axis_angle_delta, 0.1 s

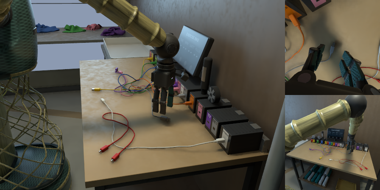R 770 -549 66, 0 0 -100, -58 -81 1, 56. Base. Camera 564 -1401 523, 13 89 -43, 99 -13 2

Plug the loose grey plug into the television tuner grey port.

position: 0.0 -0.3 -0.2; rotation: 0.99 0.05 -0.14 0.2
base: 0.0 0.0 0.0
